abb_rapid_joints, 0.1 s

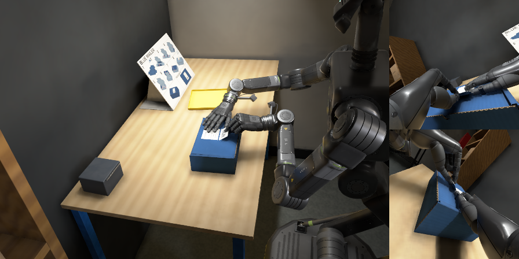R joints 40 44 -43 88 108 -56 -66, 488 -141 822, 10 42 -90, 21 88 43, 31, tips 55 104 74, 27 145 95, 4 156 100, -18 147 95, -40 123 84. L joints 30 -2 -74 104 -64 -100 81, 436 -55 900, 76 9 -64, -58 -34 -74, 0, tips 15 -42 124, 16 -52 126, 6 -45 63, -10 -43 56, -22 -42 51. Torso joints 263. Base. Camera 186 975 1649, 29 -77 -57, -95 -30 -9
T_ROB_R: MoveAbsJ [40.2,44.2,-42.7,88.3,108.4,-55.6,-65.8], vmax, fine, tool0;
T_ROB_R: g_MoveTo 31.4;
T_ROB_R: Set_thumb [55.3,103.9,74.2];
T_ROB_R: Set_index [26.9,145.0,94.8];
T_ROB_R: Set_middle [4.4,155.6,99.6];
T_ROB_R: Set_ring [-17.6,146.8,95.3];
T_ROB_R: Set_little [-40.0,123.3,84.4];
T_ROB_L: MoveAbsJ [29.6,-2.4,-73.7,103.9,-63.6,-99.6,80.6], vmax, fine, tool0;
T_ROB_L: g_MoveTo 0.0;
T_ROB_L: Set_thumb [14.8,-41.5,123.8];
T_ROB_L: Set_index [16.5,-51.9,125.7];
T_ROB_L: Set_middle [6.1,-44.7,62.7];
T_ROB_L: Set_ring [-9.9,-42.9,55.6];
T_ROB_L: Set_little [-21.8,-41.8,51.2];
Set_torso [263.3];
Set_base [0.0,0.0,0.0];

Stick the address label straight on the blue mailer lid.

T_ROB_R: MoveAbsJ [40.6,44.1,-43.5,88.0,107.3,-55.8,-64.9], vmax, fine, tool0;
T_ROB_R: g_MoveTo 28.5;
T_ROB_R: Set_thumb [53.3,104.9,74.2];
T_ROB_R: Set_index [26.9,142.0,98.8];
T_ROB_R: Set_middle [4.4,152.8,102.4];
T_ROB_R: Set_ring [-17.8,143.0,99.9];
T_ROB_R: Set_little [-39.6,122.4,85.6];
T_ROB_L: MoveAbsJ [29.6,-2.4,-73.6,103.8,-63.5,-99.5,80.7], vmax, fine, tool0;
T_ROB_L: Set_thumb [14.9,-41.3,123.5];
T_ROB_L: Set_index [16.5,-52.4,125.5];
T_ROB_L: Set_middle [6.1,-44.8,62.6];
T_ROB_L: Set_ring [-10.0,-43.1,55.2];
T_ROB_L: Set_little [-21.1,-40.9,51.9];
Set_base [0.0,0.1,0.0];
